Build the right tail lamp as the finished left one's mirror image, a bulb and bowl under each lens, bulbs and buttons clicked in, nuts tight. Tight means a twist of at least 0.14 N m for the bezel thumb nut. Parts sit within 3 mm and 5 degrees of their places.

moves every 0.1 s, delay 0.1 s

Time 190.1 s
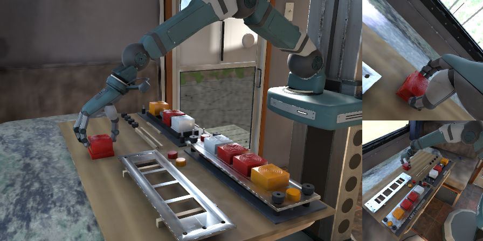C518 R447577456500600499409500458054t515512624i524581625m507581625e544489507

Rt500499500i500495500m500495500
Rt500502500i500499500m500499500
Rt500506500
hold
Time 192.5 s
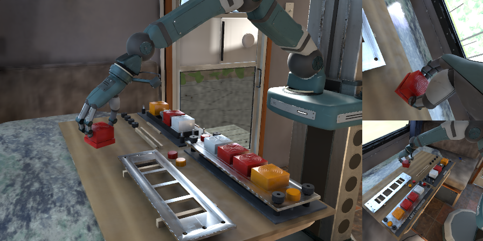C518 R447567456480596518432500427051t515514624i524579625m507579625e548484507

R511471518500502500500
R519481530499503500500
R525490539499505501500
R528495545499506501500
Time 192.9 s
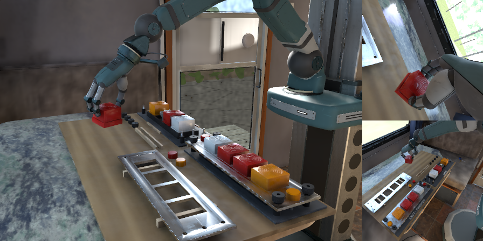C518 R453557464480596518429499429051t515514624i524579625m507579625e554475512

R529498547499506500500
R530500549500507500500
R531500550499507500500
R531500550499508501500
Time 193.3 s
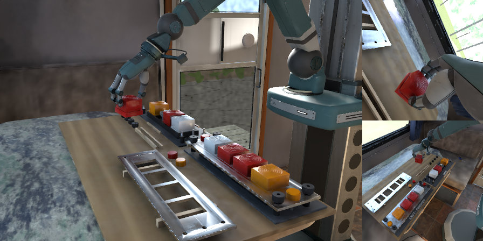C518 R465556484480596518423496436050t515514624i524579625m507579625e566464521

R531500550499508501500
R530501549500508500500
R529502548500508500500
R527504546500509500500
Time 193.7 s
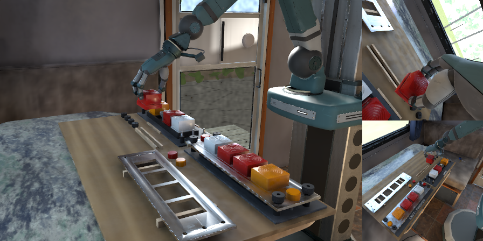C518 R478557503481596519416494445050t515514624i524579625m507579625e579457530

R525507543500509500500
R523512539500508501500
R517516530500506501500
R509518517
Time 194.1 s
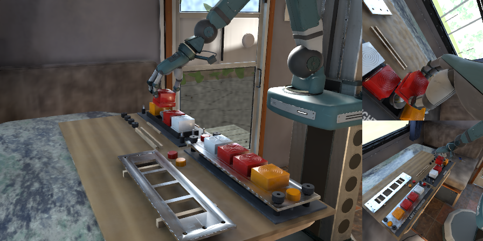C518 R489560519482596520411492455050t515514624i524579625m507579625e588453535

R502515507
R500508503500501499500
hold
R500499501500500500500
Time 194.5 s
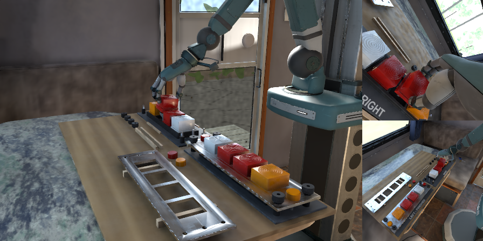C518 R490565522483596521410493458050t515514624i524579625m507579625e586454535

hold
R500502500501499501500
R499506499501498502500
R499510499
R498512500501499501500
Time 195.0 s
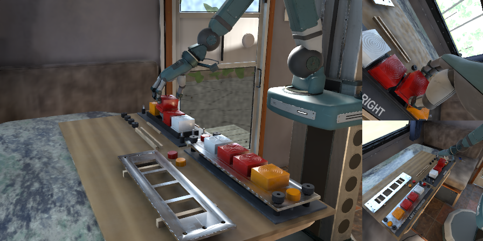C518 R490566522481596521410492456050t515514624i524579625m507579625e585454535

R499511500
R499508500
R501505500
R503503499
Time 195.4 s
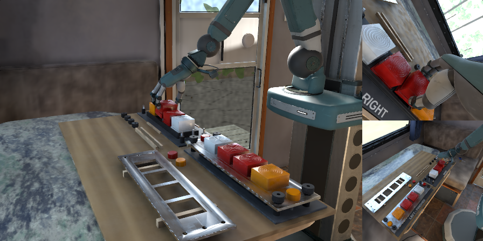C518 R489571522480595522411492455050t515514624i524579625m507579625e581455535

R503501499
Rt501506500m499497500
R500502500500500499500
R499504500500500498500
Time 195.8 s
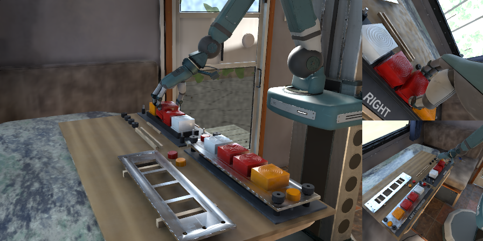C518 R490571522480595522411491455050t515514624i524579625m507579625e581455534

R498505501500501497500
R496506502500501496500
R496506502501500496500
R496506501501500496500
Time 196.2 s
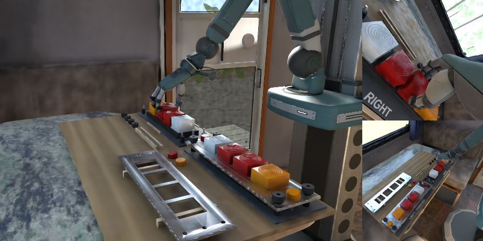C518 R489573522484596522410495456051t516514625i524579625m506579626e579456534

R498503501
hold
hold
hold
